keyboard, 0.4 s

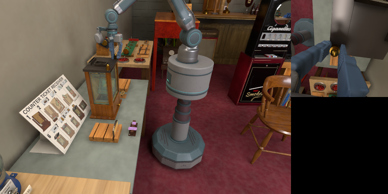R -203 382 1133, -1 100 0, -97 -1 22, 22. Base. Camera 743, 1 52 85, 100 -2 0

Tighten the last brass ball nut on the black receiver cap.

> w1 e3 x22
